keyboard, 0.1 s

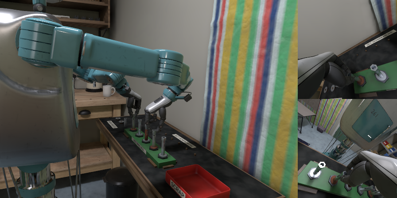R 34 305 847, 0 100 0, -99 0 -14, 4, tips 15 34 124, 16 60 125, 7 45 62. L -62 306 1051, 0 100 0, -67 0 -75, 4, tips 15 -33 125, 16 -59 125, 7 -45 63. Base. Camera 422, 1 21 98, 100 -4 0

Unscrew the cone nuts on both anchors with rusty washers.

R> x4 thumb 0 -4 1 index -1 4 1 L> x4 thumb -1 4 1 index -1 -4 1
